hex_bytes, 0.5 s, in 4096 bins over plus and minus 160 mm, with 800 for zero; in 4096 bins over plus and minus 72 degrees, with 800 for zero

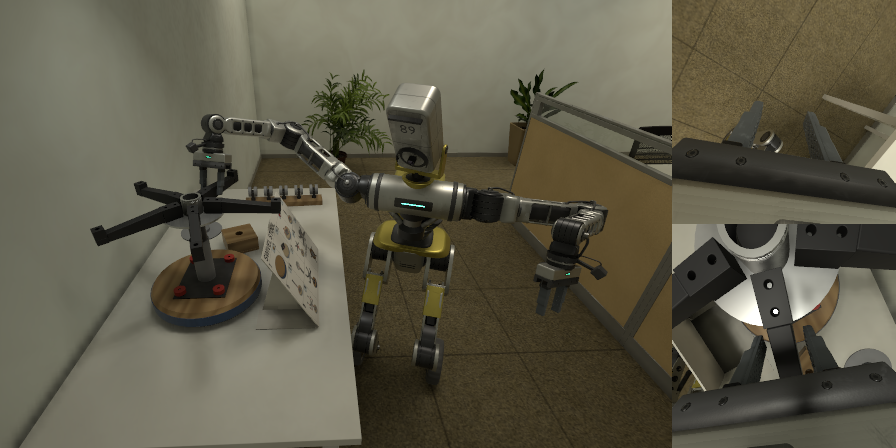R -399 506 1075, -9 94 -33, -97 0 25, 48. L 560 664 707, -8 96 -28, -90 -19 -39, 52. Base. Camera 839, 0 51 86, 100 -1 0

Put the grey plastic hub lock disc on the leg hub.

7C28A34647997AC56D70B800800800800800800877800800800
